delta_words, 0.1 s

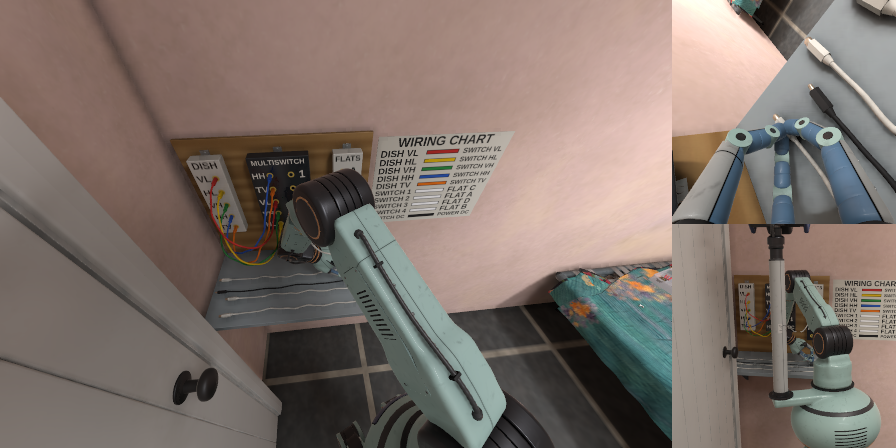R 36 683 497, 67 70 23, -66 71 -24, 0, tips 0 -4 145, 8 3 146, -10 2 145. Base. Head -25 43. Camera 1544, 0 69 73, 100 0 0

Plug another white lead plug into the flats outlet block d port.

R up 3 open 16t500516489i474487480m524489482 B500500500
